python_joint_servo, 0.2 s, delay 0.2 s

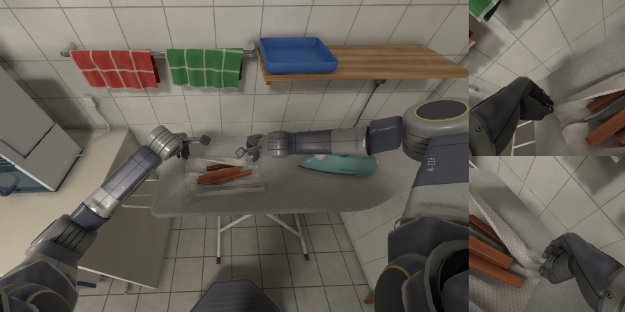R joints 31 91 -120 88 -138 38 -102, 583 -109 921, 8 2 -100, 97 22 9, 17, tips 15 31 124, 21 62 125, 4 62 125, -13 63 122, -28 65 109. L joints 36 50 -71 94 19 -79 48, 574 146 956, 6 1 -100, -99 -9 -6, 0, tips 15 -41 125, 21 -52 126, 4 -50 126, -13 -47 122, -28 -49 109. Torso joints 637. Base. Camera 111 -5 1493, 64 -4 -77, -7 -100 0
right.servo_j([0.539, 1.580, -2.100, 1.533, -2.403, 0.656, -1.774])
right.gripper.move(0.017)
right.move_thumb(0.015, 0.031, 0.124)
right.move_index(0.021, 0.062, 0.125)
right.move_middle(0.004, 0.062, 0.125)
right.move_ring(-0.013, 0.063, 0.122)
right.move_little(-0.028, 0.065, 0.109)
left.servo_j([0.634, 0.870, -1.246, 1.635, 0.324, -1.379, 0.839])
left.gripper.move(0.000)
left.move_thumb(0.015, -0.041, 0.125)
left.move_index(0.021, -0.052, 0.126)
left.move_middle(0.004, -0.050, 0.126)
left.move_ring(-0.013, -0.047, 0.122)
left.move_little(-0.028, -0.049, 0.109)
torso.move(0.637)
base.move(0.000, 0.000, 0.000)

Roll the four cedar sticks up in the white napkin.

right.move_little(-0.028, 0.066, 0.109)
left.servo_j([0.584, 0.915, -1.200, 1.560, 0.360, -1.386, 0.834])
left.move_thumb(0.019, -0.072, 0.110)
left.move_index(0.019, -0.034, 0.118)
left.move_middle(0.005, -0.042, 0.121)
left.move_ring(-0.013, -0.048, 0.122)
left.move_little(-0.028, -0.050, 0.109)
